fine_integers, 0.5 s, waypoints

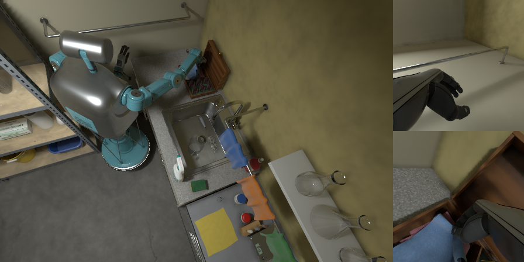R 701 -358 60, -9 8 -99, 89 -44 -12, 0, tips 16 44 122, 17 58 126, 4 52 124. L 427 98 192, 97 21 -11, -11 -2 -99, 34, tips 15 -22 124, 21 -71 126, 4 -71 126. Base. Camera -371 -678 1278, 42 6 -91, 45 -88 15
70130,-35838,6004,-25637,-15986,507,0,1628,4428,12218,1659,5815,12558,409,5153,12354,42748,9785,19164,-13825,11277,-10040,3373,1471,-2244,12433,2098,-7134,12567,364,-7100,12580,0,0,0

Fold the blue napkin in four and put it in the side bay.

70129,-35845,6011,-25635,-15992,507,2230,1488,2727,12494,2149,6459,12578,404,6449,12551,42748,9759,19147,-13823,11278,-10040,3359,1492,-2279,12438,2092,-7086,12563,369,-7020,12573,-5,2,2
